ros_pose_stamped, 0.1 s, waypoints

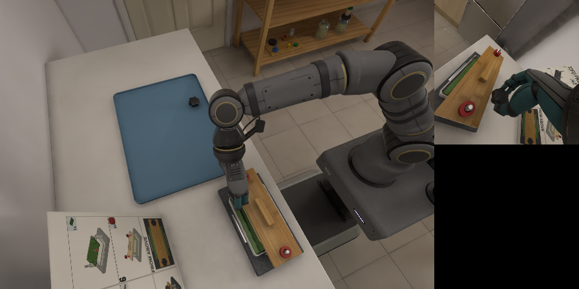R 519 -50 136, 1 0 -100, 21 98 0, 32, tips 13 17 104, 20 62 105, 5 62 105. Base. Camera 631 92 674, -20 -45 -87, -92 38 1
pose: {position: {x: 0.5186, y: -0.0501, z: 0.1361}, orientation: {x: 0.105, y: 0.994, z: -0.001, w: 0.003}}
gripper: {position: 0.0321}
thumb: {thumb_x: 0.0125, thumb_y: 0.0172, thumb_z: 0.1043}
index: {index_x: 0.0204, index_y: 0.0623, index_z: 0.1054}
middle: {middle_x: 0.0049, middle_y: 0.0616, middle_z: 0.1049}
base: {forward: 0.0000, left: 0.0000, turn_left: 0.000}

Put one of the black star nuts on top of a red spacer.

pose: {position: {x: 0.4985, y: 0.0139, z: 0.1476}, orientation: {x: -0.177, y: 0.984, z: 0.000, w: 0.003}}
gripper: {position: 0.0178}
thumb: {thumb_x: 0.0134, thumb_y: 0.0286, thumb_z: 0.1023}
index: {index_x: 0.0195, index_y: 0.0551, index_z: 0.1042}
middle: {middle_x: 0.0049, middle_y: 0.0576, middle_z: 0.1039}
base: {forward: 0.0000, left: 0.0008, turn_left: 0.000}
